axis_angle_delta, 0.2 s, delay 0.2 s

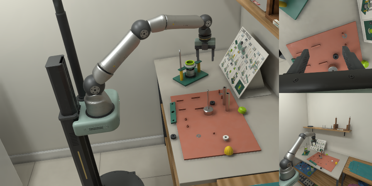R 669 155 230, 0 1 -100, 97 -26 -1, 70. Base. Camera 310 -1445 1086, -2 84 -54, 99 -6 -13

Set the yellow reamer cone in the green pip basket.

position: -1.4 -12.1 -1.5; rotation: -1.00 0.09 0.03 0.5
